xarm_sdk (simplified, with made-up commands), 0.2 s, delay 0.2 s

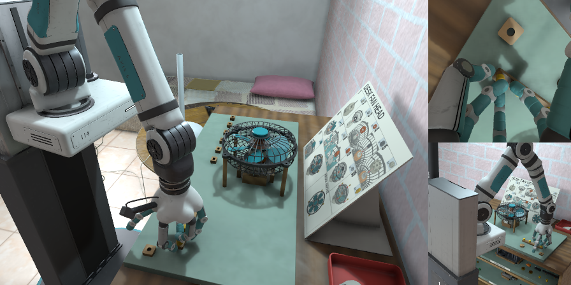R 474 -125 44, 0 0 -100, 9 100 0, 32, tips 0 -24 147, 110 -36 130, 14 19 147, -14 20 146, 5 1 138. Base. Camera 731 -505 567, -35 78 -52, 91 41 0
arm.set_servo_cartesian([474.3, -125.2, 43.7, -180.0, 0.2, 175.1])
arm.set_gripper_position(174)
arm.move_thumb(0.0, -24.1, 146.6)
arm.move_index(110.2, -35.7, 130.2)
arm.move_middle(13.9, 19.5, 146.7)
arm.move_ring(-14.5, 19.8, 146.2)
arm.move_little(4.7, 1.1, 137.6)
base.move(0.0, 0.0, 0.0)

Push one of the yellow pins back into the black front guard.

arm.set_servo_cartesian([472.9, -125.1, 37.2, -180.0, 0.1, 175.1])
arm.move_thumb(0.0, -23.6, 146.4)
arm.move_index(111.4, -36.1, 129.0)
arm.move_middle(13.9, 19.3, 146.7)
arm.move_ring(-13.9, 19.1, 146.2)
arm.move_little(-9.9, -3.7, 145.3)
base.move(0.0, 0.2, 0.0)
